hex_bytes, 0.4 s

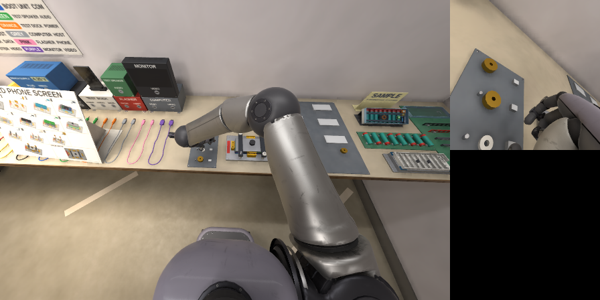R -82 556 378, 0 100 0, 54 0 84, 18, tips 14 18 91, 14 60 92, 6 37 62, -8 34 55. Base. Head 2 58. Camera 598, 0 85 53, 100 0 0

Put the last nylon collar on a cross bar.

8397C1833800800800C82800800800800800800800800800800800800800800800800800
